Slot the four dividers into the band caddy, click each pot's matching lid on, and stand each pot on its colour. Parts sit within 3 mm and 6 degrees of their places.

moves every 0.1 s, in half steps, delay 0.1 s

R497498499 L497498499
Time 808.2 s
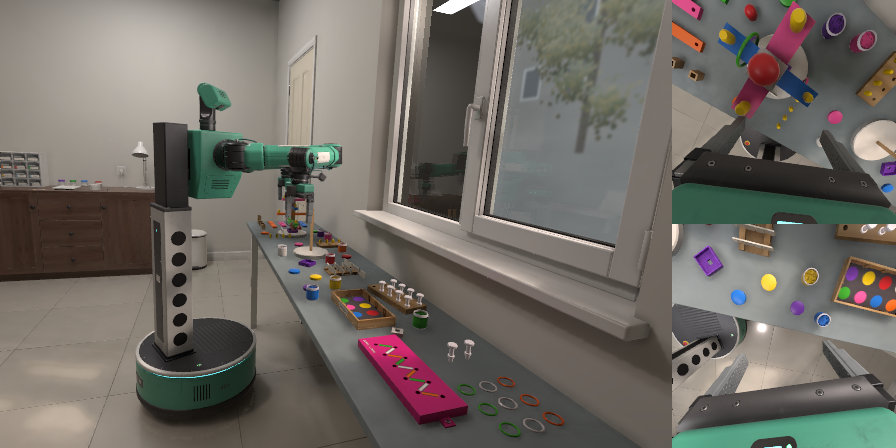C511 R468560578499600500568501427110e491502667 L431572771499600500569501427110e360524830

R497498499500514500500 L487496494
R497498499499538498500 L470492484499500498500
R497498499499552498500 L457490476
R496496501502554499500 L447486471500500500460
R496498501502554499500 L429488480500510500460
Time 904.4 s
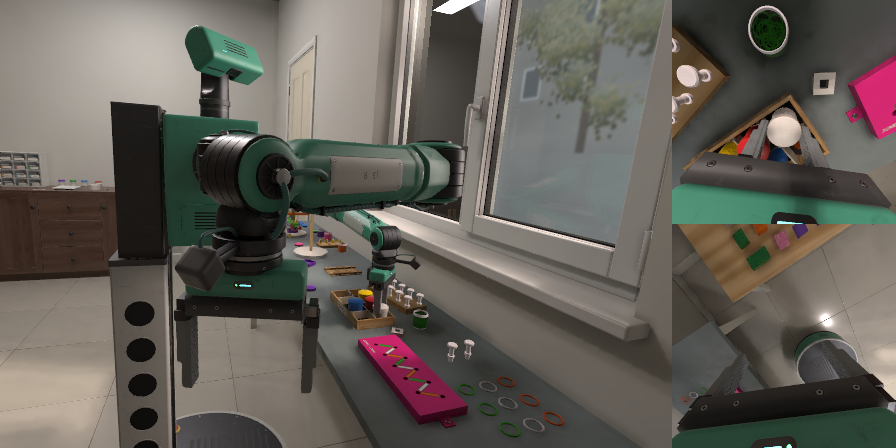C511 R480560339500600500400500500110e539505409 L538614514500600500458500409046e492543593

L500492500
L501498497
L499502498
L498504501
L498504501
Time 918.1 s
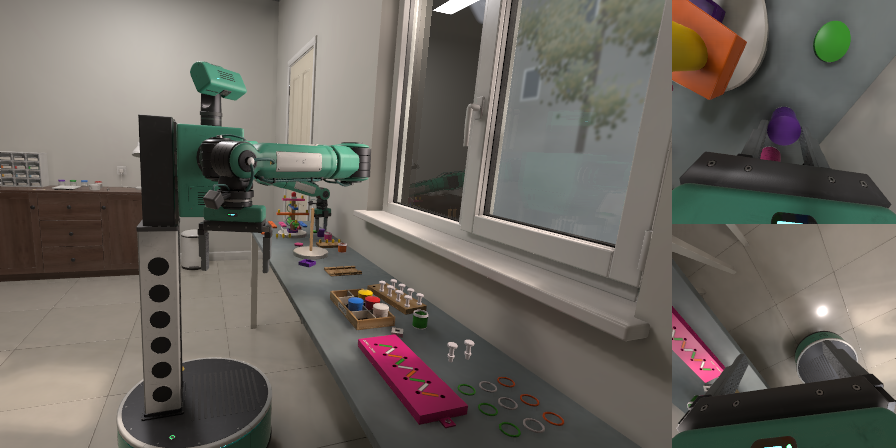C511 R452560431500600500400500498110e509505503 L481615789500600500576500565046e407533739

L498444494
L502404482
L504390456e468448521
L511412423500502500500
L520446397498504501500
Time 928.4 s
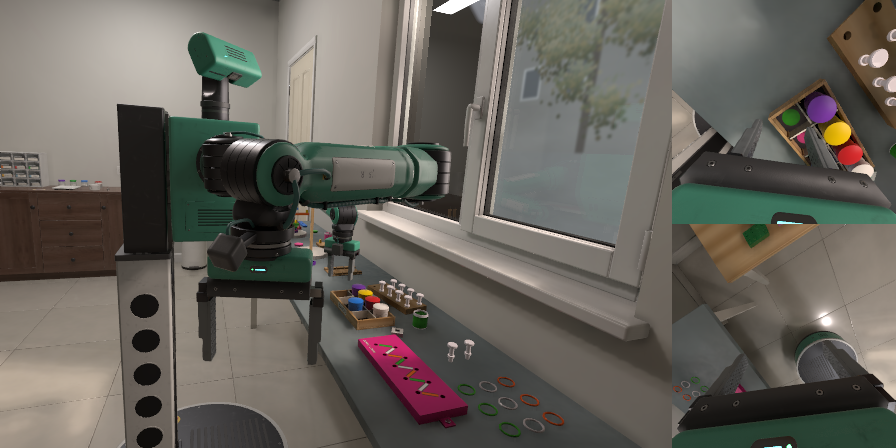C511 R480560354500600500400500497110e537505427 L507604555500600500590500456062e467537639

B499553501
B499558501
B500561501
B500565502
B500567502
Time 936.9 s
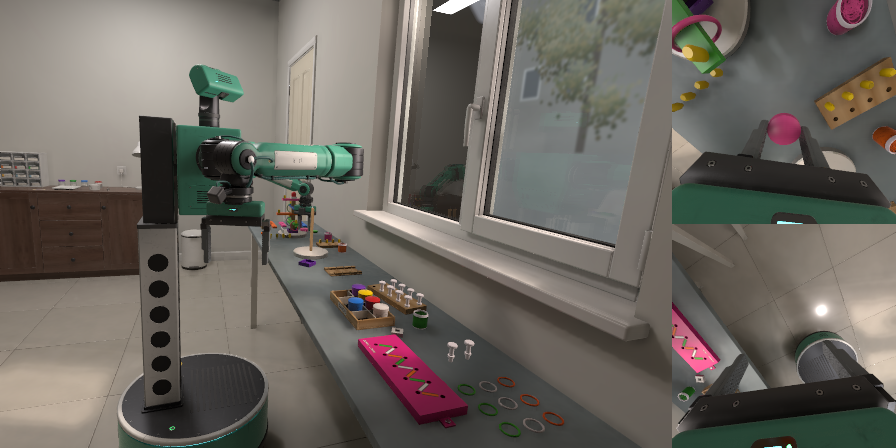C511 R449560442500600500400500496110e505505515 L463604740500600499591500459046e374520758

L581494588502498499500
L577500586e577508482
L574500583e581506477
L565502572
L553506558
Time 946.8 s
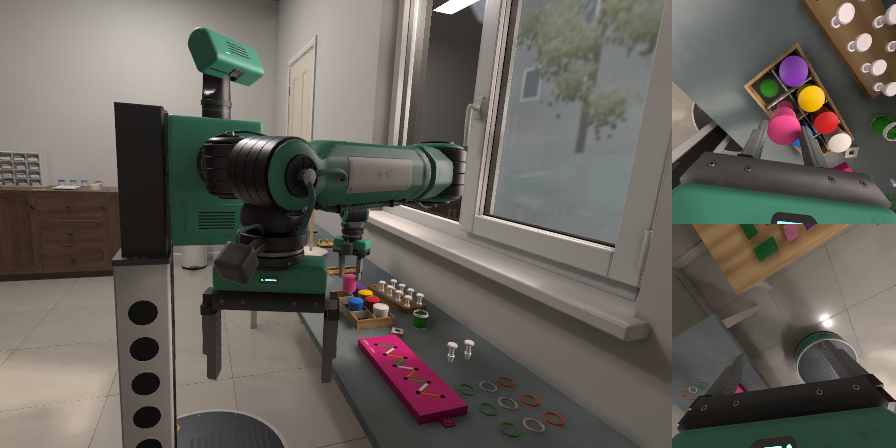C511 R485560343500600500400500497110e542505415 L515599536500600500590500456046e479530621

L501548494
L501556497e501526490
L498548501
L498530501
L498514501
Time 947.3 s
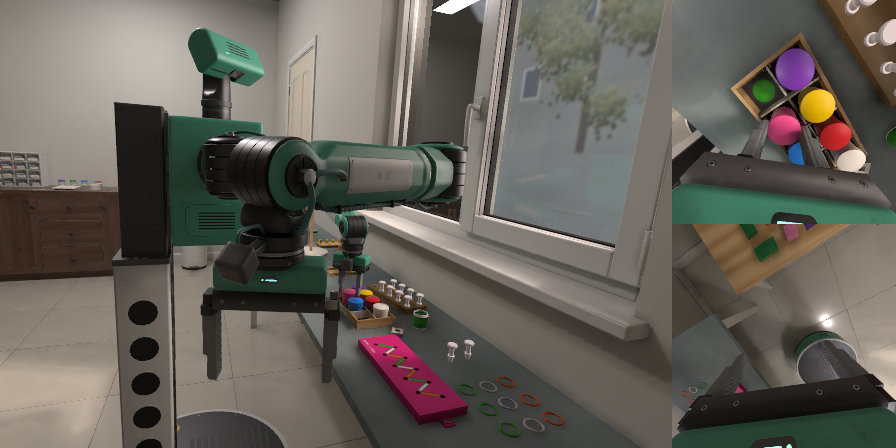C511 R485560343500600500400500497110e542505415 L515612535500600501591500458046e479536618

L497504502
hold
hold
L498500501500500500512
hold
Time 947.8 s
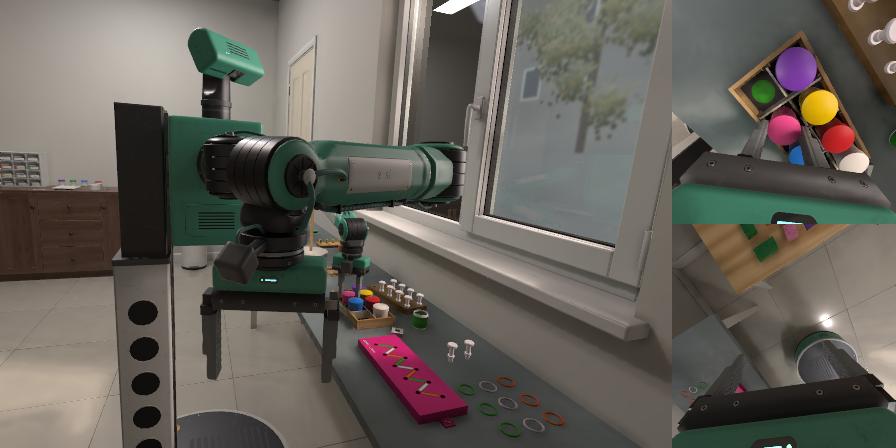C511 R485560343500600500400500497110e542505415 L515613535500600501591500458048e479537618

hold
hold
L497484502500500500504
L495460503
L478448522500502500500
L450454555502508499500e463466556
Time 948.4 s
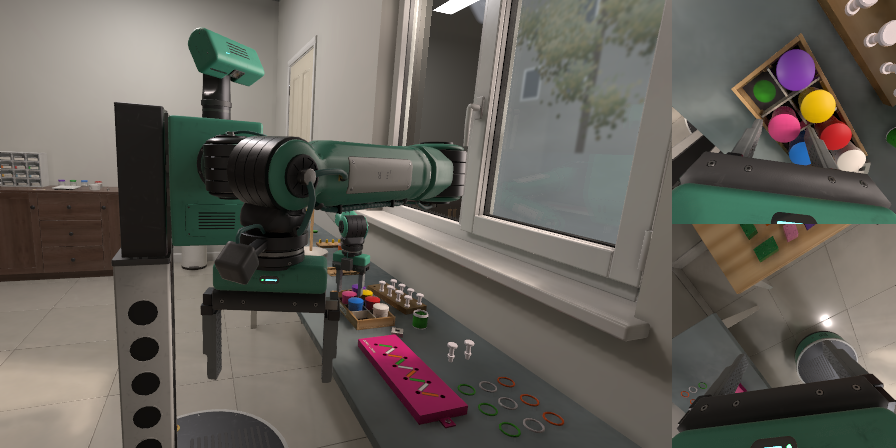C511 R485560343500600500400500497110e542505415 L515609535500600501591500458062e479536619

L429470581503512498500e440466576
L419488591503512498500e425476579
L418498593503512498500e414482577
L420500592504514499500e406482575
L416500594504514499500e395480570
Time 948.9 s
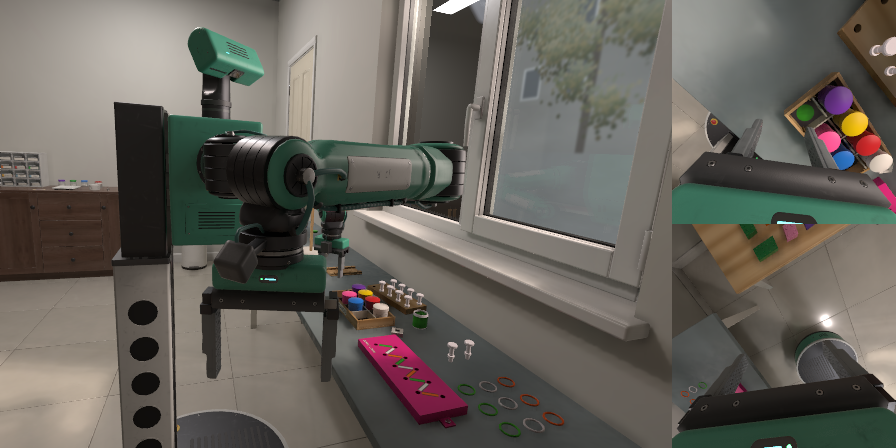C511 R485560343500600500400500497110e542505415 L497603556503600503586499449062e462528639

L416500594505512497500e383478566
L420500592505512497500e379474557
L420500589504514499500
L428502579504512499500
L439504570503510498500
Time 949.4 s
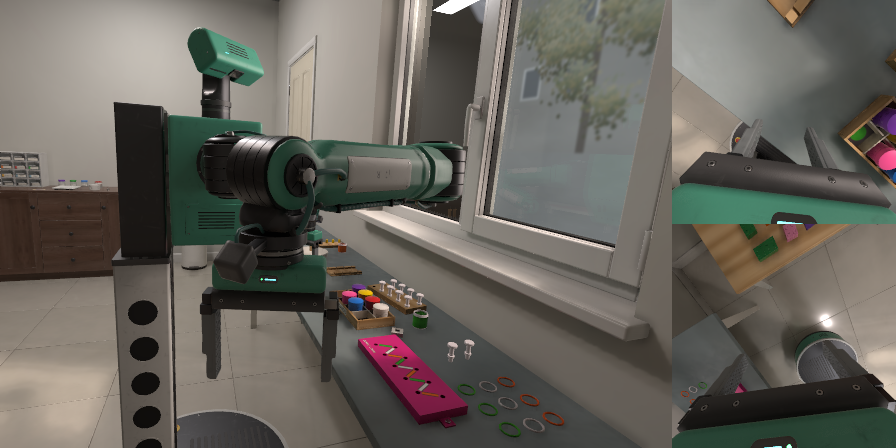C511 R485560343500600500400500497110e542505415 L475603582505600506578499438062e428522656

L450506555502508499500
L465506541
L480506523
L491504508502500499500
hold
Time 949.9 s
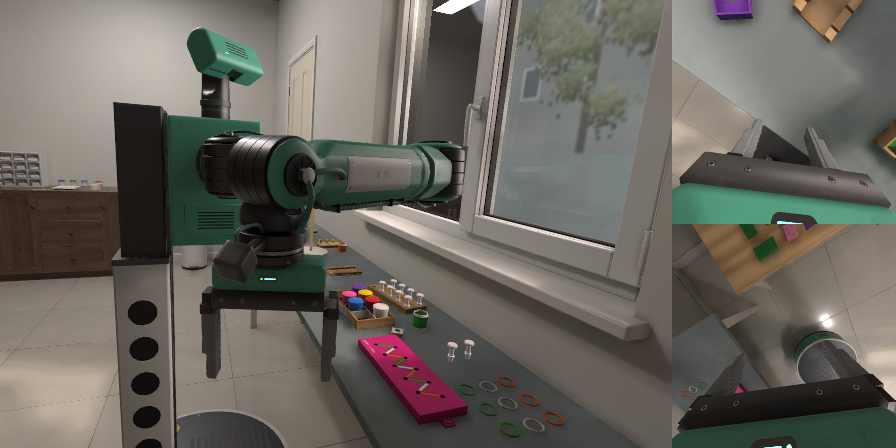C511 R485560343500600500400500497110e542505415 L463604595507600507575499434062e405519660

hold
hold
B500502500
B500508500
B500516500
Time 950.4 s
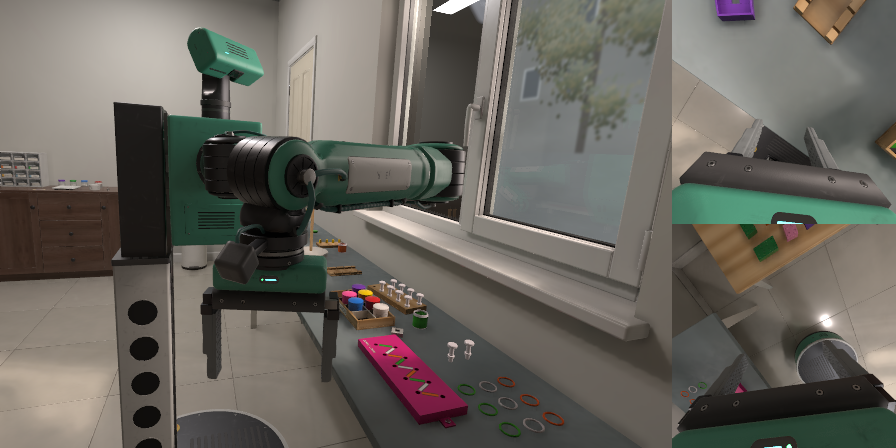C511 R485560343500600500400500497110e542505416 L463604596507599507575500434062e404519660

B500523499
B500531499
B500539499
B501545500
B501551499
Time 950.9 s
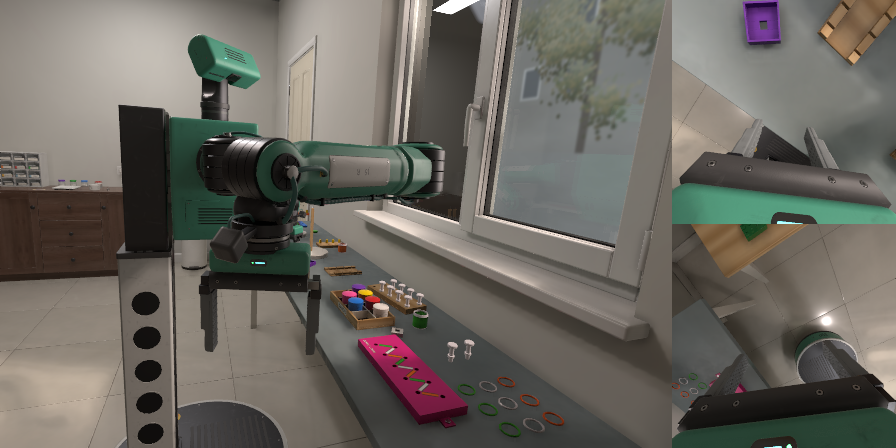C511 R479560359500600500400500497110e537505429 L458604611507599507575500433062e400519674

B500557499
B500561499
B501564499
B501567499
B501568499
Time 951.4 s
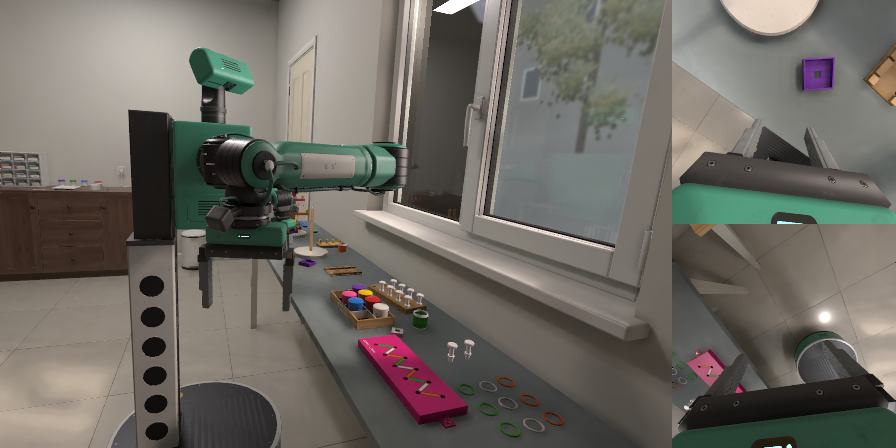C511 R467560390500600500400500498110e526505458 L447604642507599507574499433062e390519704

B500570499
B500568499
B501567499
B501565499
B500562499
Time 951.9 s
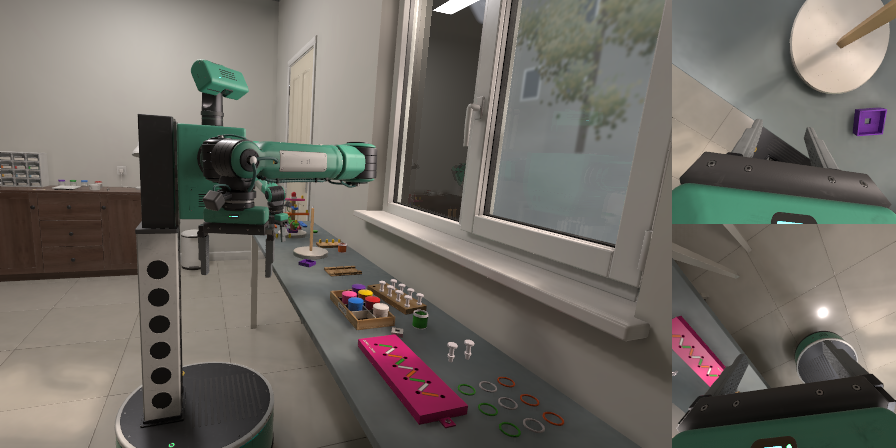C511 R453560426500600500400500498110e513505494 L435604678507599507574499433062e378519740

B500558500
B500552500
B500547499
B501541499
B501534499
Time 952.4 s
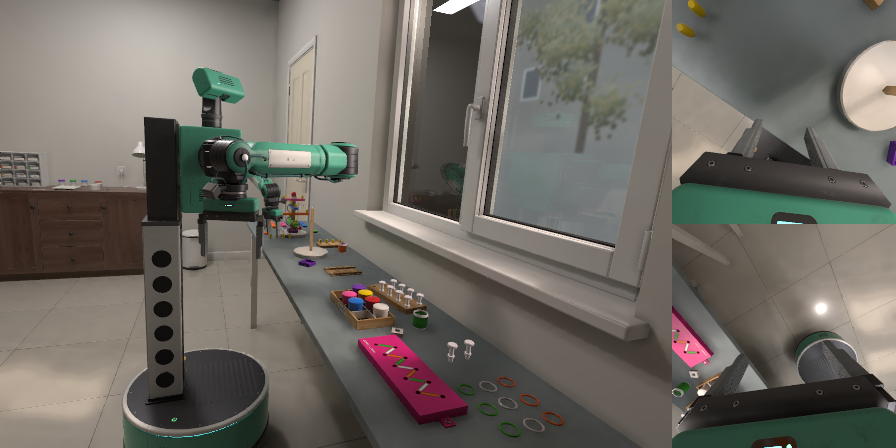C511 R443560454500600500400500498110e502505523 L425605706507599507574499433062e368519769

B500527500
B500519500
B500510500
hold
hold
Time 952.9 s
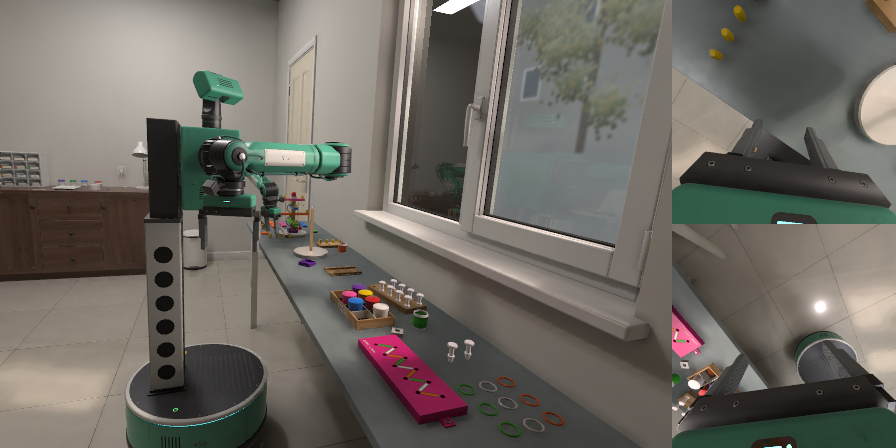C511 R439559464500600500400500498110e498505535 L421605717507599507574499433062e364519782

hold
hold
hold
hold
hold
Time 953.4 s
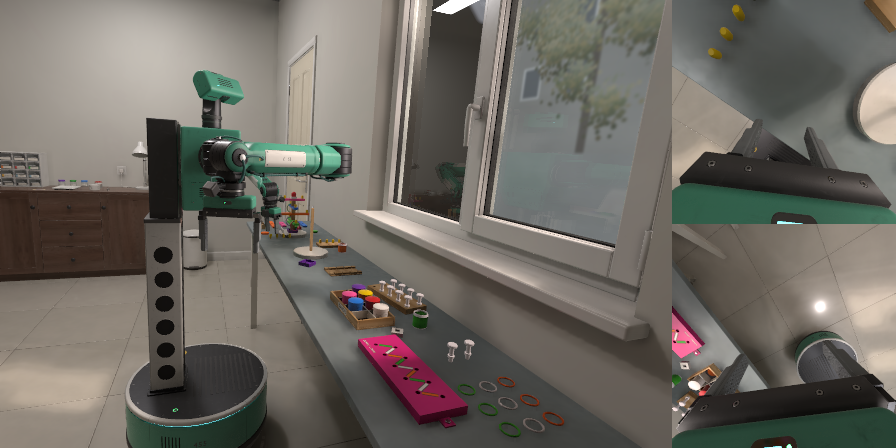C511 R440560464500600500400500498110e498505535 L422604716507599507574499433062e364519781

hold
L491498523502502499500
L482498548502506499500
L471496575502508499500
L465496595503510498500
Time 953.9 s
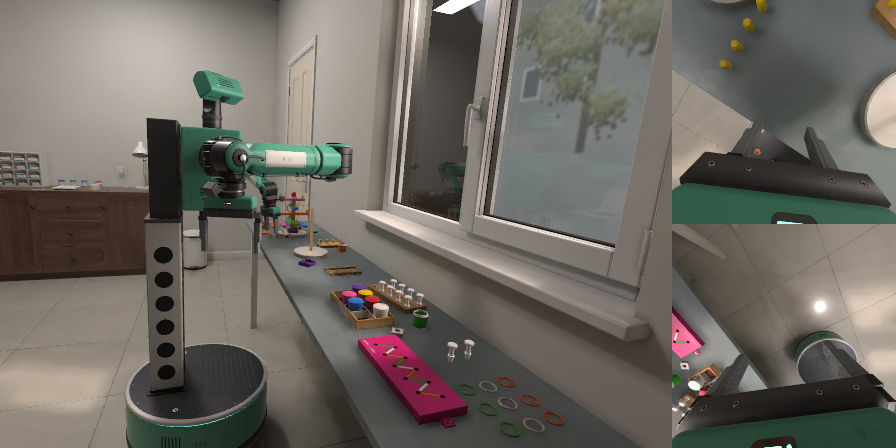C511 R440560464500600500400500498110e498505535 L419604723508599508572500430062e357517782

L462496605505512497500
L461496608503512498500
L463494607502512496500
L462494609504512495500
L462496609505512497500e426488468
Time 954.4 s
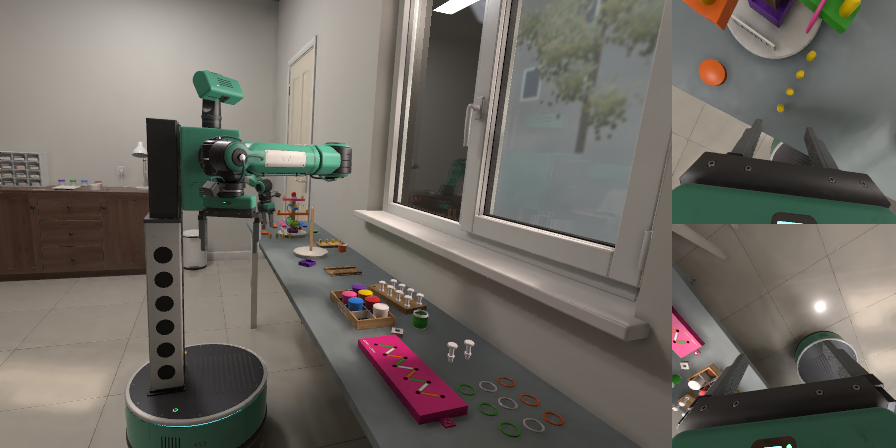C511 R440560464500600500400500498110e498505535 L409603753512599509564499423062e325511776

L462496609503514498500e438494472
L464500604503512498500e450496476
L465508595503510498500
L472524577503510498500
L480534557502508496500
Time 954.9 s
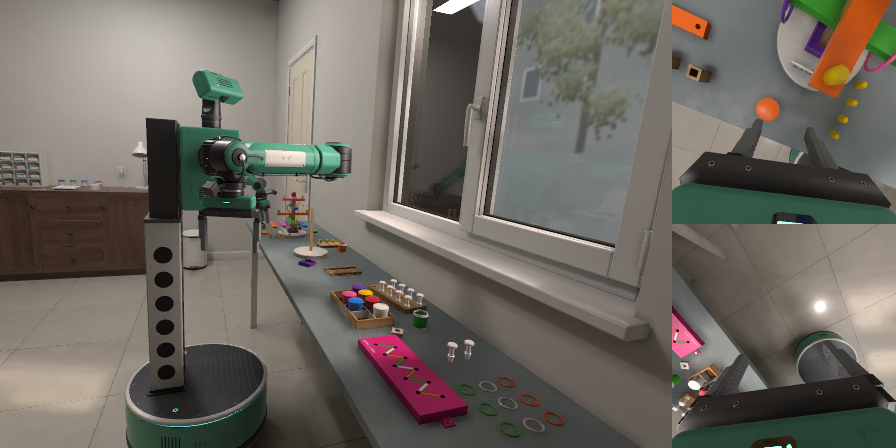C511 R440560464500600500400500498110e498505535 L400605781515598510555500416062e309508768

L488538532502506499500
L494534513502504499500
L498520504
hold
hold
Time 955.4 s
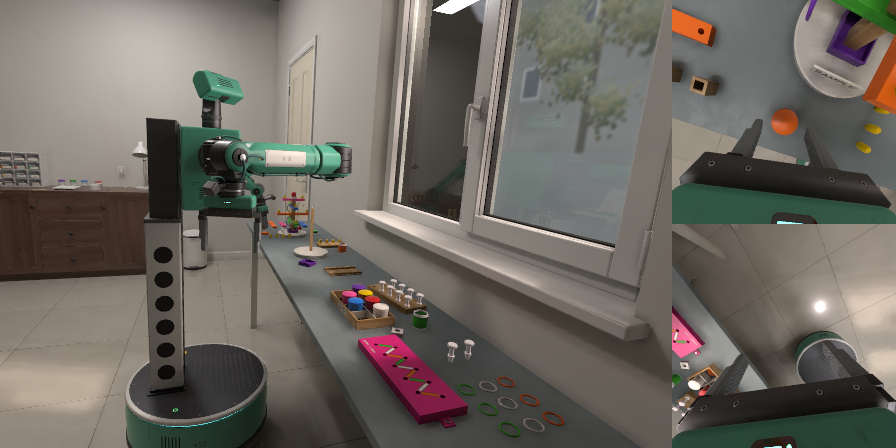C511 R440560464500600500400500498110e498505535 L398613788517598510551500414062e311508769

hold
hold
L501498497
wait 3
L500516500
L502534499
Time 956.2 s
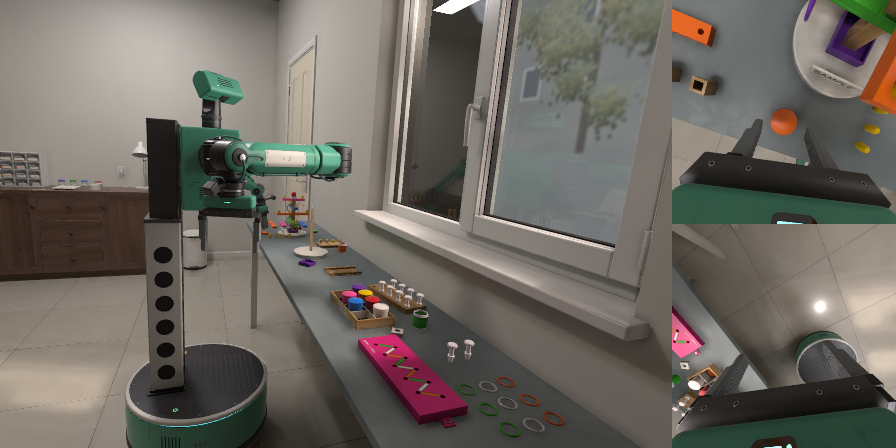C511 R440560464500600500400500498110e498505535 L398613787517598510551500414062e312508769

L502538499
L502534499
L499526498
L498516497
L497506499
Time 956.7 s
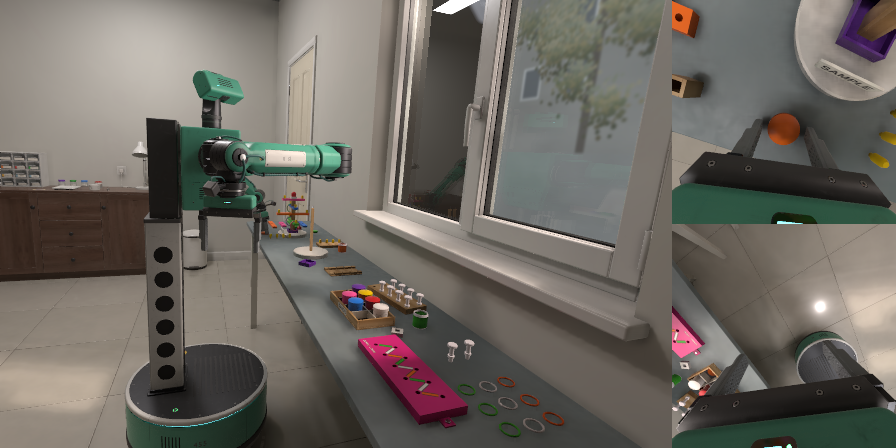C511 R440560464500600500400500498110e498505535 L399622787517598510551500414062e318509773

hold
hold
L499498498500500500472
hold
hold
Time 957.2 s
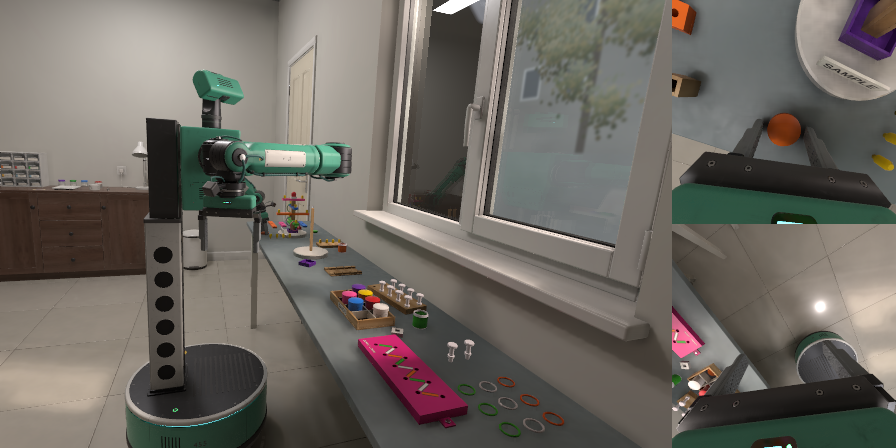C511 R440560464500600500400500498110e498505535 L398623787517598510551500414050e318509773

hold
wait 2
L498472501
L498442497503502501500e463498484
L493414486503510501500e444496470
L486400468500520500500
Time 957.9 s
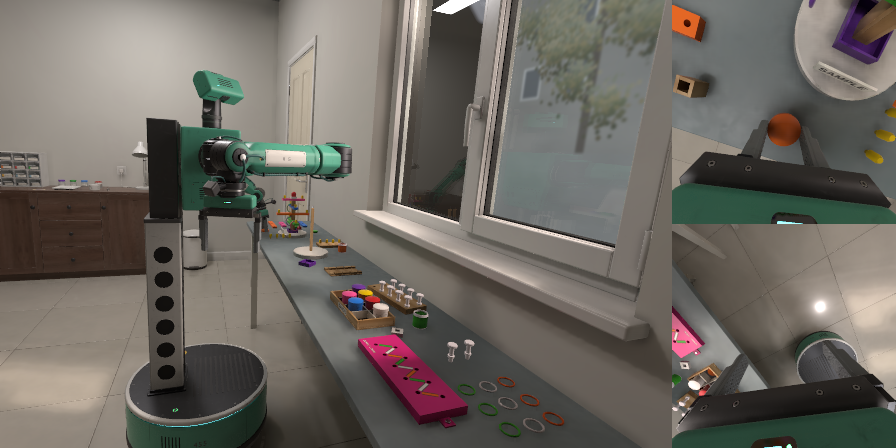C511 R440560464500600500400500498110e498505535 L398617787517598510551500414046e314509771

L480426434498524501500
L482462404500526500500
L519486396500528500500
L561498401498528501500e554512538
L585502412498526501500e586524553
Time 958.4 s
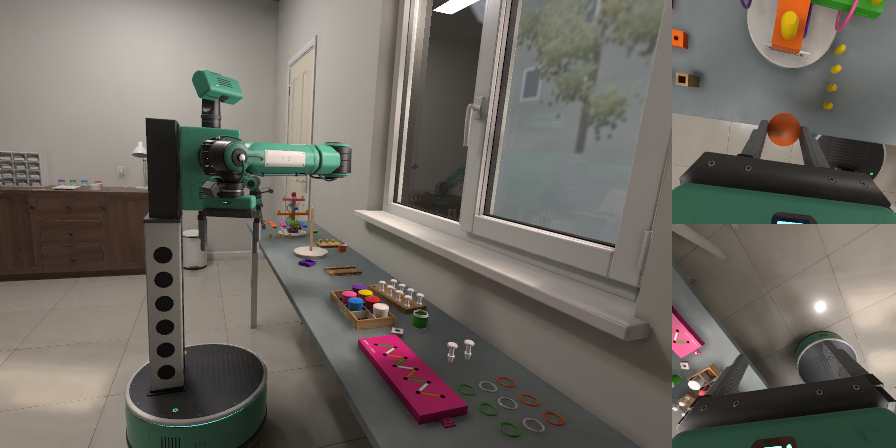C511 R439560463500600500400500498110e498505535 L397601768519598507530501405046e304506764

L595500419500526500500
L599498424500528500500
L601498428499528498500
L601498428499526498500
L600498430500526500500e638516526
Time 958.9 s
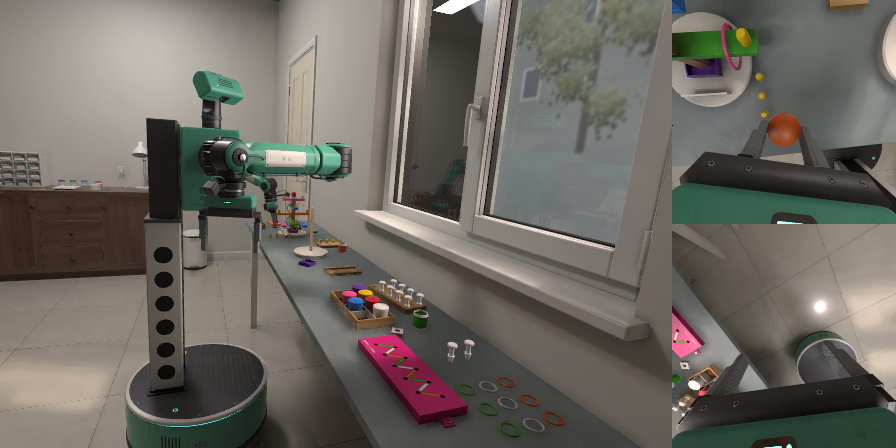C511 R440560464500600500400500498110e498505535 L424601746519598501504501400046e334512778

L604498433500528500500e641512516
L606498436499526498500e638512504
L606498439499526498500e631512494
L608496442500528500500e631510484
L609496447500526500500e626506476
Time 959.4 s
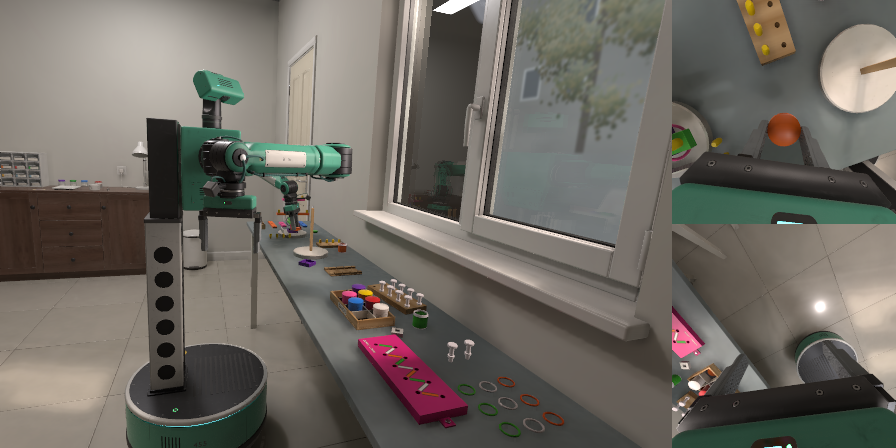C511 R440560464500600500400500498110e498505535 L453602728519598496479500402046e371516781

L611498450501526497500e620504468
L614496455501528497500
L615496459500526500500
L613496463499526498500
L607500469501524497500
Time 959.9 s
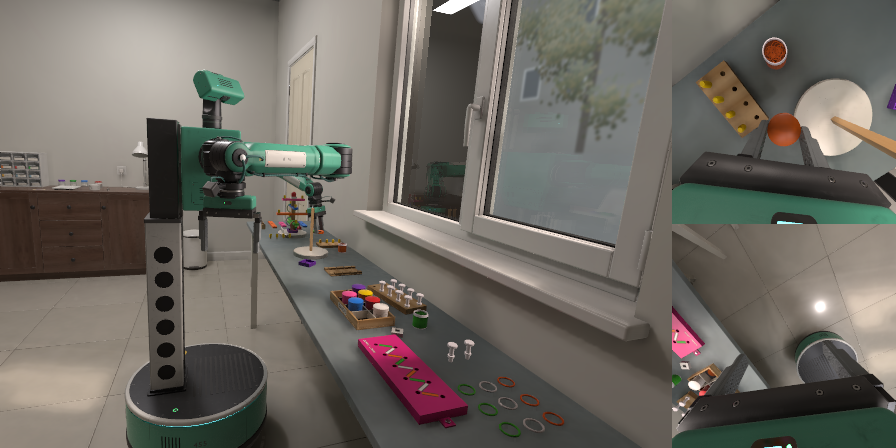C511 R440560464500600500400500498110e498505535 L485602714517598491454500411046e404518771

L594502478501514497500e575510450
L576508488e564506455
L555514499e544510466
L536518510500500500500e523520477
L517508511e511514488
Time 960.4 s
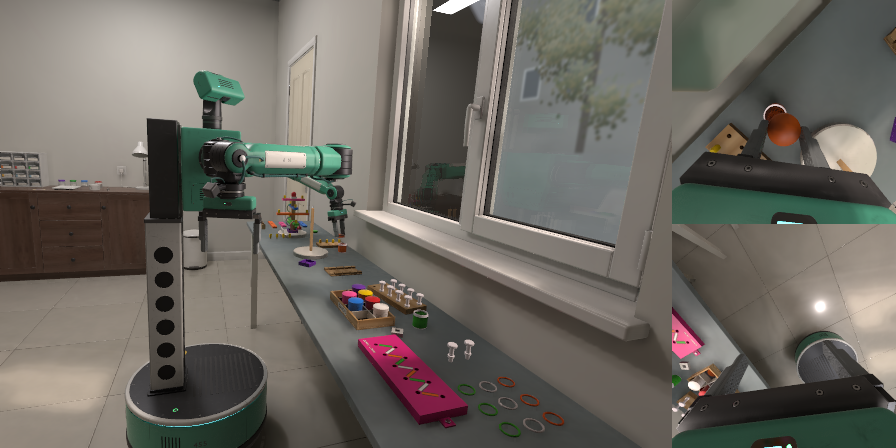C511 R440560463500600500400500498110e498505535 L509604708516598489444500417046e423521759

L501504504e502506496
Le503500498
hold
L498498501
hold
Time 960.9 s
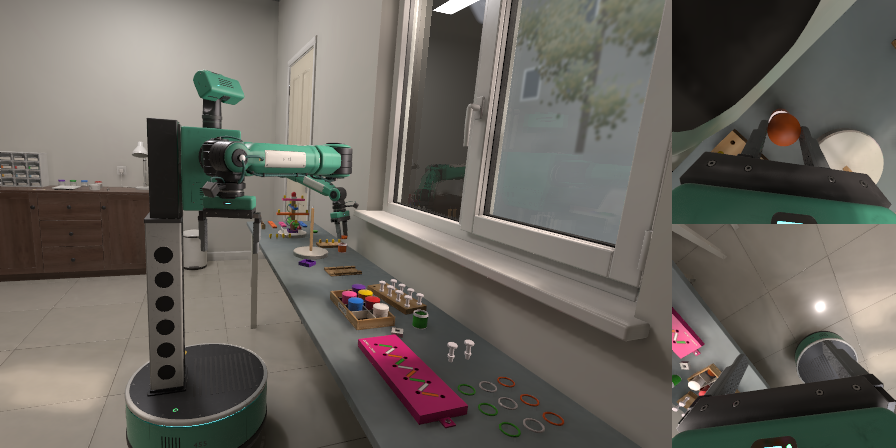C511 R440560463500600500400500498110e498505535 L512605709516598489444500417046e425522758

hold
L497498502
L495498503
hold
hold
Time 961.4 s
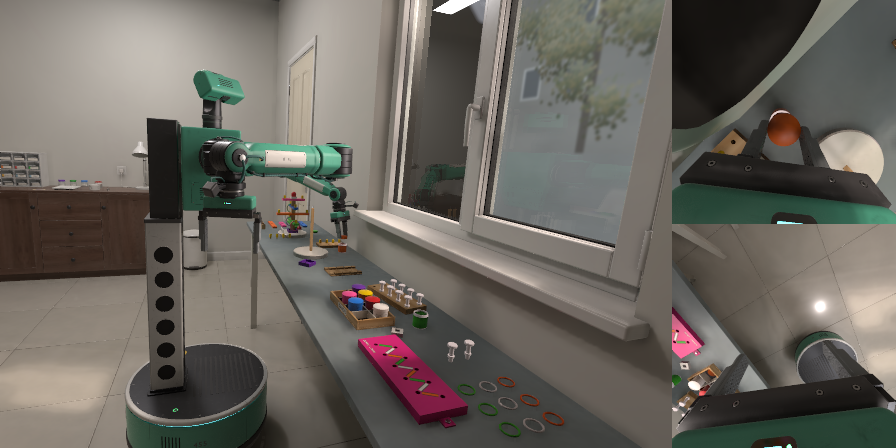C511 R440560463500600500400500498110e498505535 L511605710516598489444500417046e424522758

hold
L498516504
L497534507
L499536506499500498500
L498530504
L497524502
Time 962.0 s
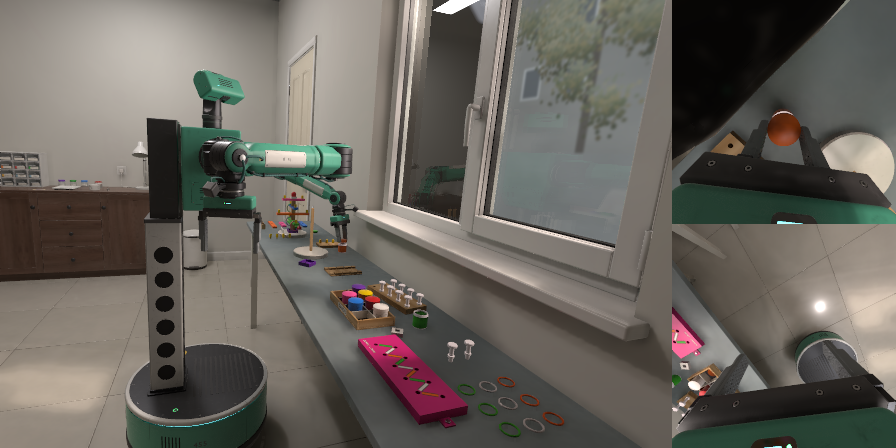C511 R440560463500600500400500498110e498505535 L511611711516598489444500417046e424525757

L496520501
L498518501
L498524501
hold
hold
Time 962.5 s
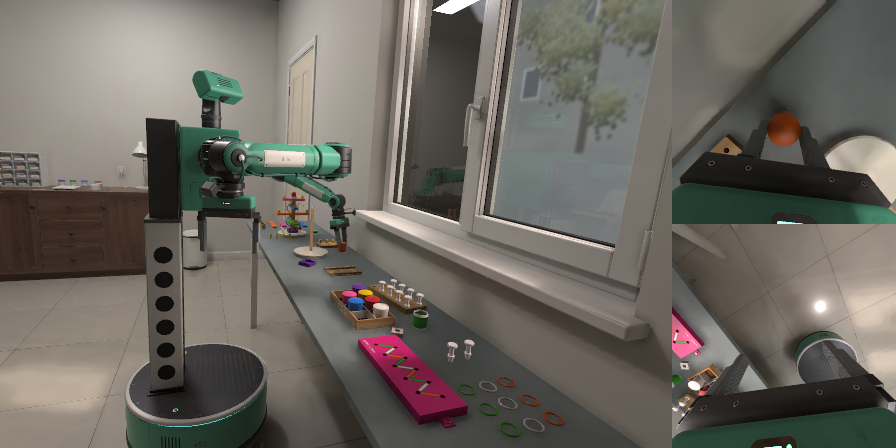C511 R439560463500600500400500498110e498505535 L511615711517598489444500417046e424528757

L498488501e503488501
L498452501e500468507
L495410496e494452513
L483390489e489446517
L473386482500504500500
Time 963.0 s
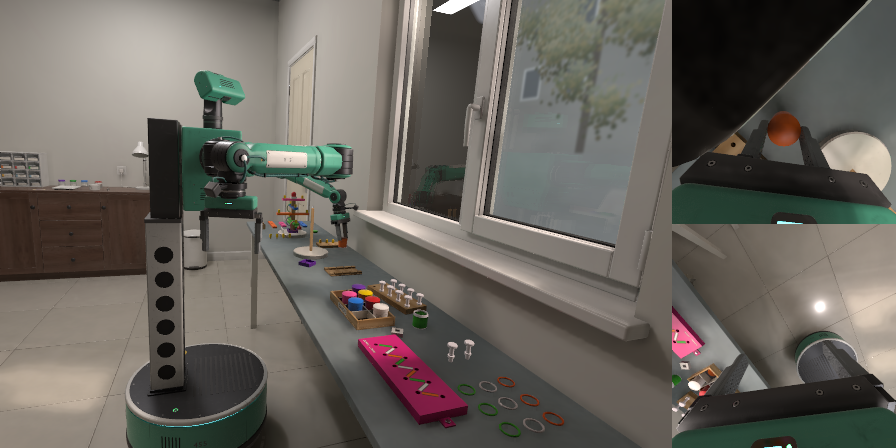C511 R440560464500600500400500498110e498505535 L512605710517598489444500417046e424522758

L466392475500510500500
L460398469500518500500
L455404458500526500500
Re502500506 L453420437501530502500e502458499
L455440419501530502500e519466485
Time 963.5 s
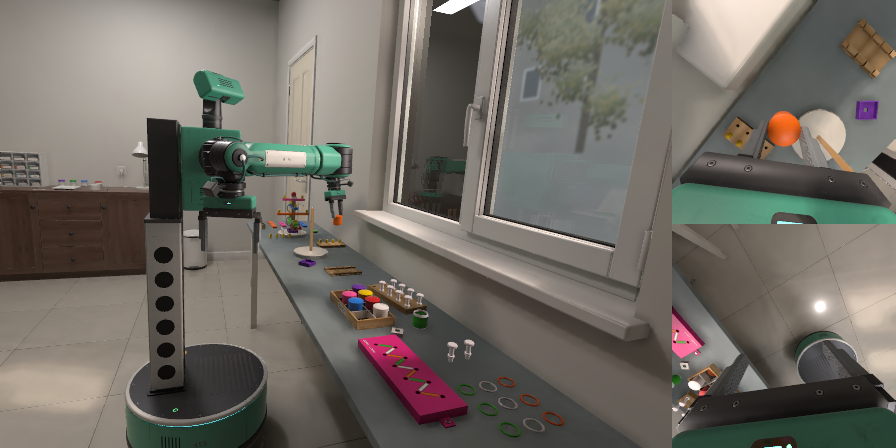C511 R440560463500600500400500498110e498505535 L503576702516598487434501425046e419509763

L469476407498530501500e536486471
L483508403498528501500
L493528418500522500500
L500532435499518498500
L500530454499514498500
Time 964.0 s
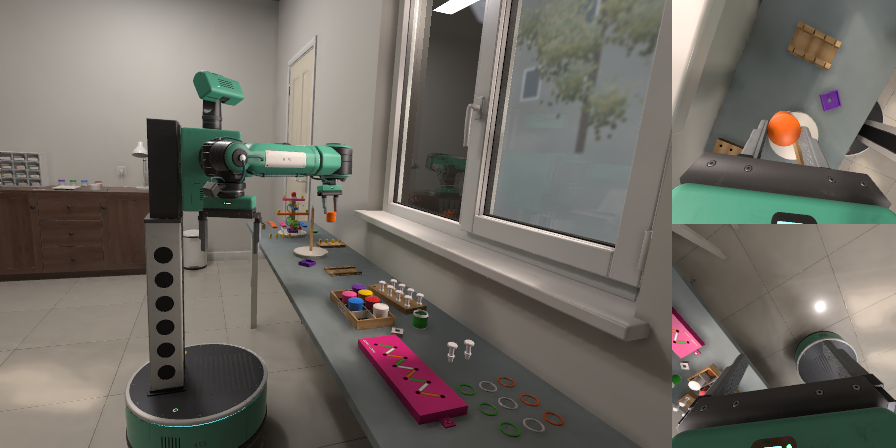C511 R440560463500600500400500498110e498505535 L496572678511598484417500445046e428505756

L499522469500510500500
L499510484500506500500
hold
L498498501
hold
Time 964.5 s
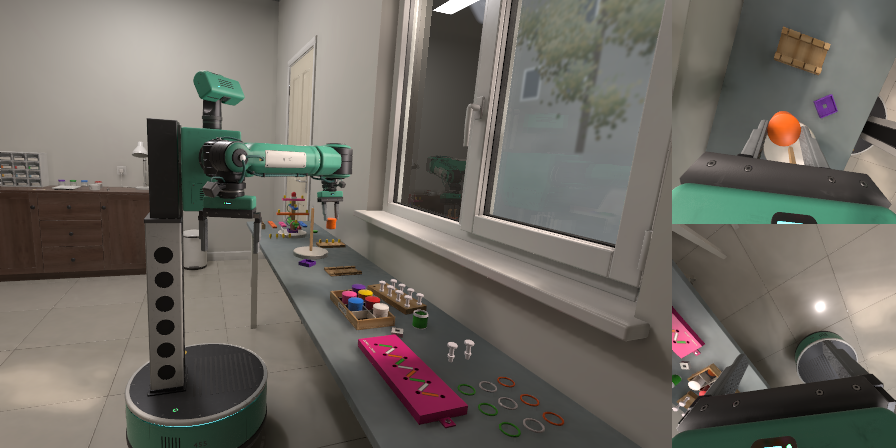C511 R440560463500600500400500498110e498505535 L497577671510598483412500452046e432509751

hold
B500496500
B500489500
B500480500
B500472500
B500464500
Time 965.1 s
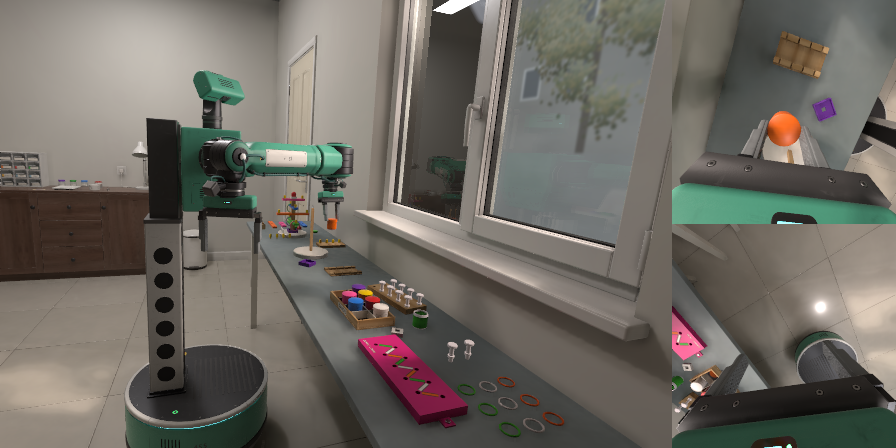C511 R441559460500600500400500498110e499505530 L498577667510598483412500452046e434509747

B499458500
B499452501
B500447501
L497498499 B500442500
B500438500
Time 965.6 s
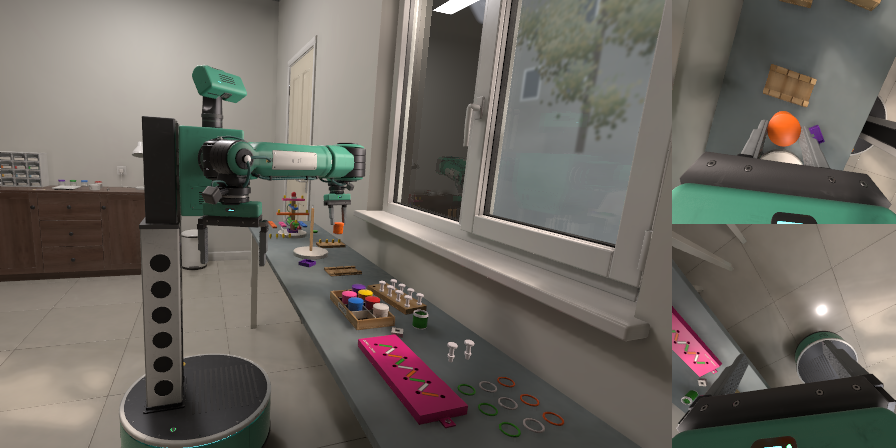C511 R449560436500600500400500498110e507505508 L506577644510598483412500452046e442509724

B500434500
B499432500
B499431500
B499431500
B500431500
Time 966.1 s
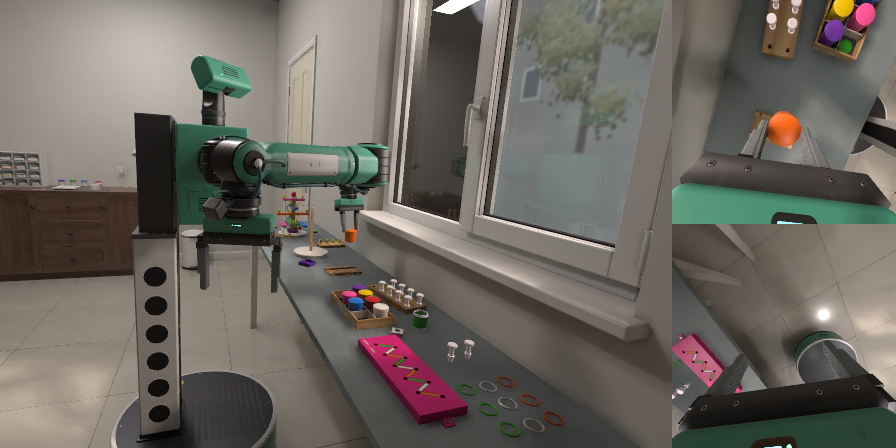C511 R462560401500600500400500498110e519505473 L518577609510598483412500452046e454509690

B500434500
B499437500
B499440500
B500445501
B500450500
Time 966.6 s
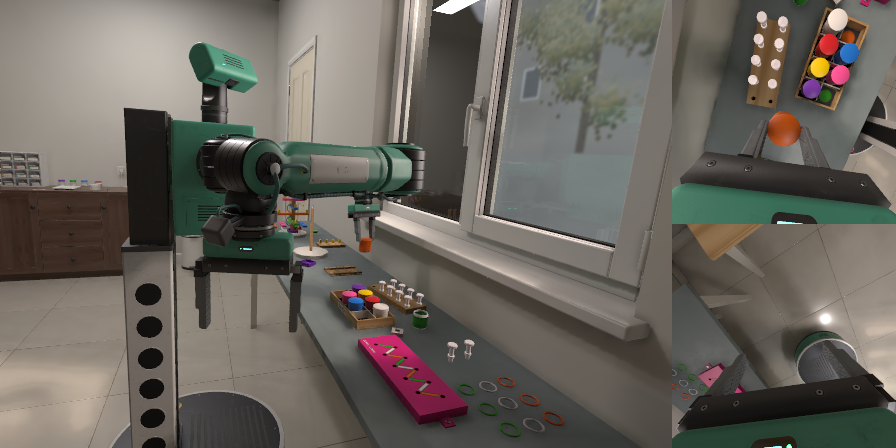C511 R474560367500600500400500498110e531505439 L530577575510598483413500452046e465509656

B499456500
B500462500
B500470500
B500478500
B500486500
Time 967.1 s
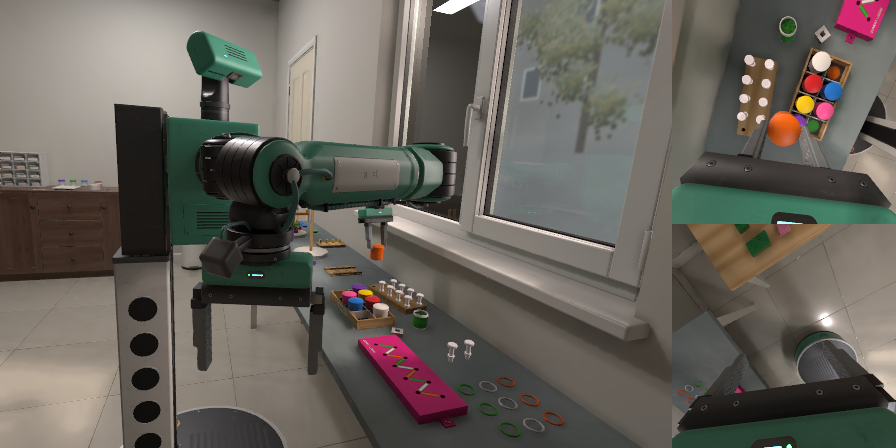C511 R481560345500600500400500498110e539505417 L538577553510598483413500452046e473509634

B500494500
hold
hold
hold
hold
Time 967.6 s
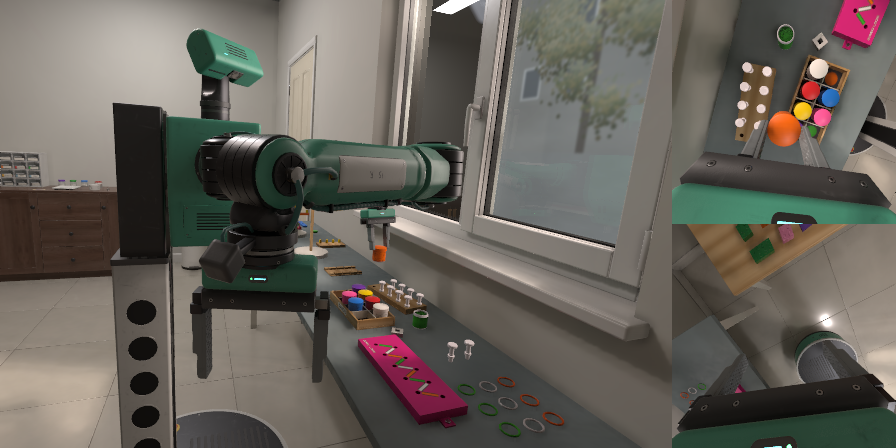C511 R482560343500600500400500498110e540505414 L539577550510598483413500451046e474509630

hold
hold
hold
L492506484500492500500
L484516462500482500500
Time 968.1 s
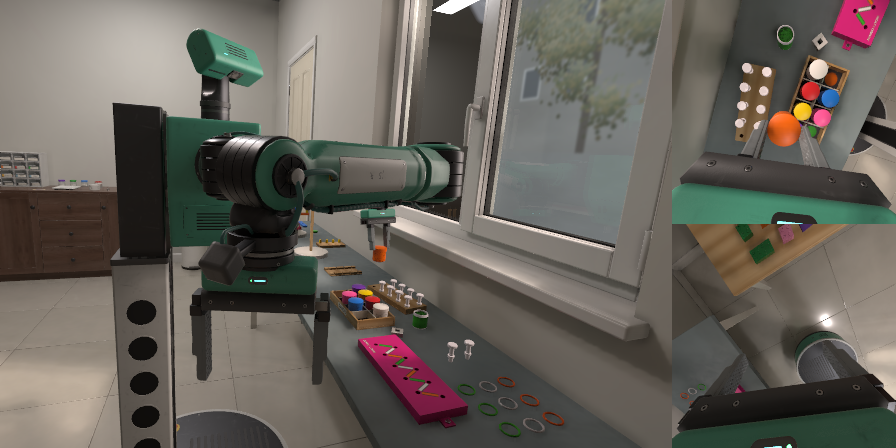C511 R483560342500600500400500498110e540505414 L539577550510598483413500452046e474509630

L479524440500474500500
L473530424498466501500
L468536413498462501500
L470538412500460500500
L472536415500460500500e543520438
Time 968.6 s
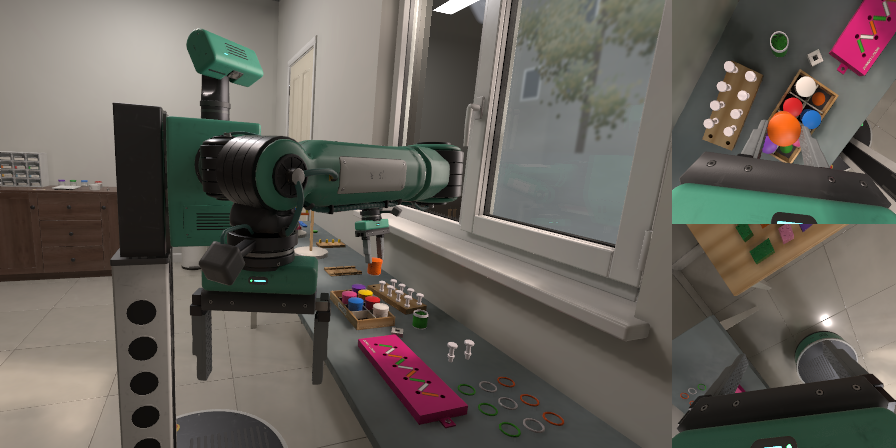C511 R483560342500600500400500498110e540505414 L533584532514598486429500430046e482513620

L472536422499464498500e539522436
L477534436499470498500e530526444
L482534452498474501500
L487532470498482501500
L491526482500490500500
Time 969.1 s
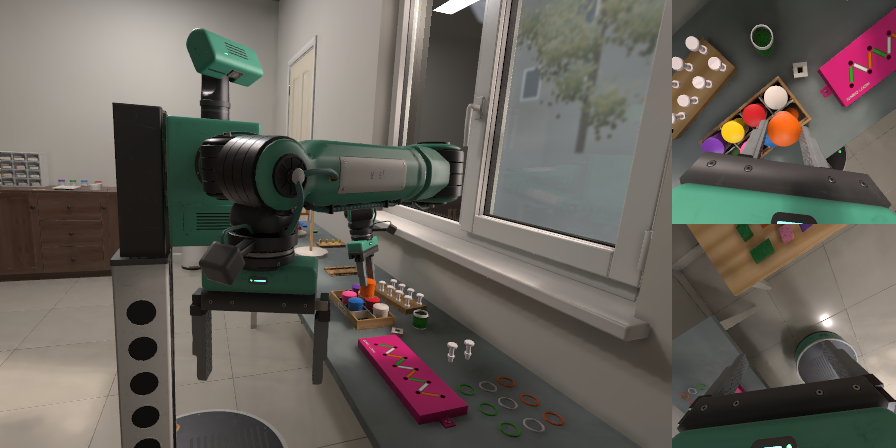C511 R483560342500600500400500498110e540505414 L527595512518598491454500411046e492519604

L496512493
L497502499
hold
hold
L492518496
L490540492
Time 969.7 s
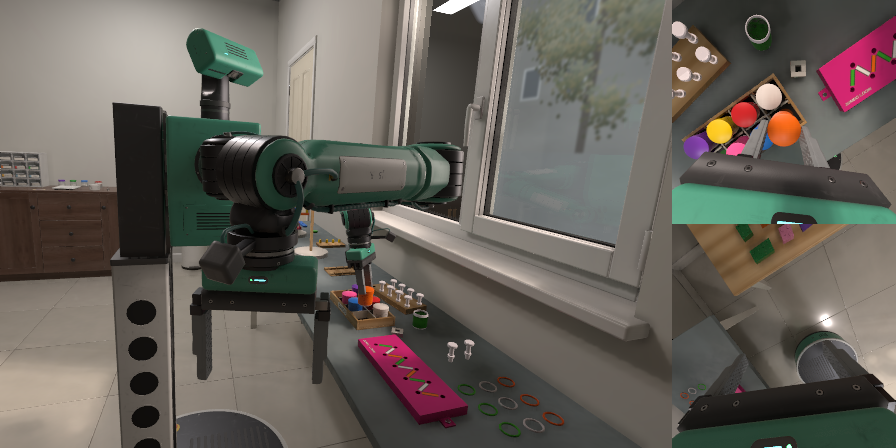C511 R483560342500600500400500498110e540505414 L526599510518598492458500409046e493522602

L491554494
L496554501e499530491
L497540502499500498500e498522494
L498522501e498516497
L498510501e499508498
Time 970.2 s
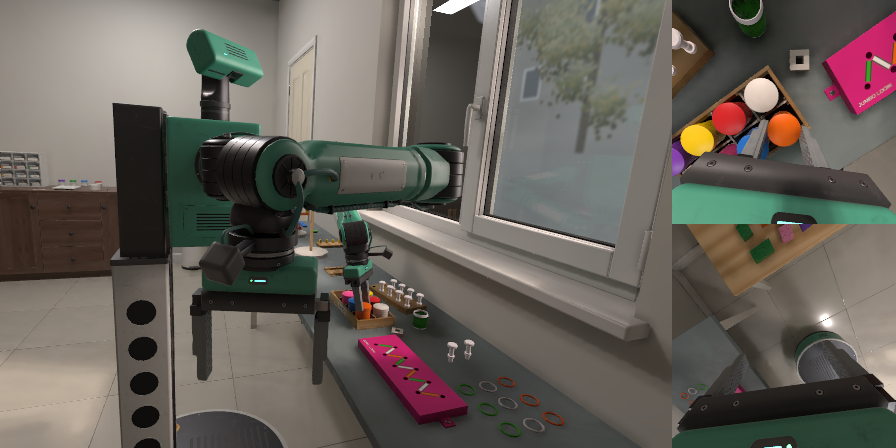C511 R483560342500600500400500498110e540505414 L525611509518598492458500409046e493530599

Le502498496
L498498501
hold
hold
L498498501500500500512
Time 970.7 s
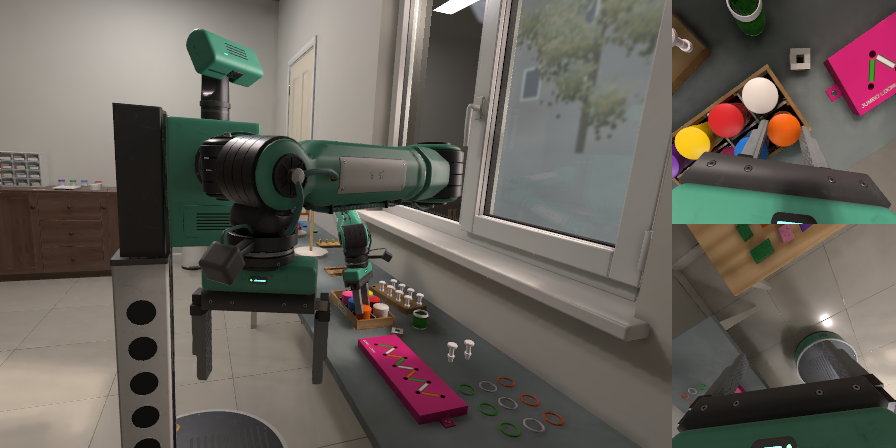C511 R483560342500600500400500498110e540505414 L525613509518598492458500409046e493530599

hold
hold
hold
L496494501500500500504
L497472502
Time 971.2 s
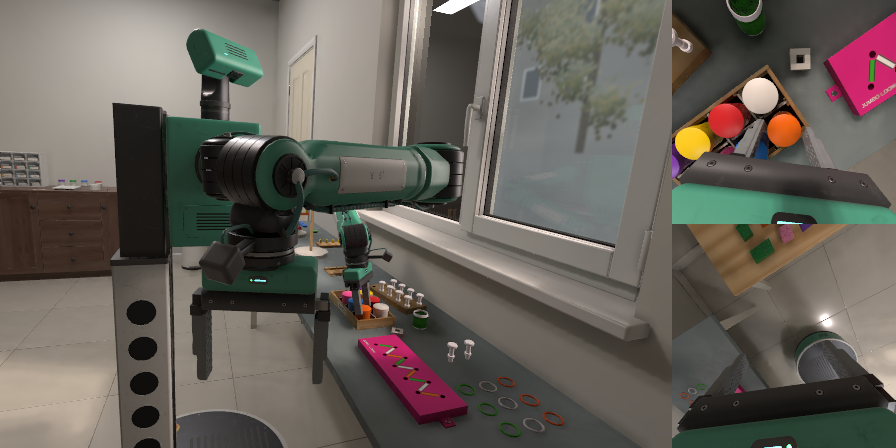C511 R483560342500600500400500498110e540505414 L525613509518598492458500409062e493530599

L498446511500502500500
L497432543501510502500
L495430578501518504500
L494438605501524504500
L493446615502526503500e444450593
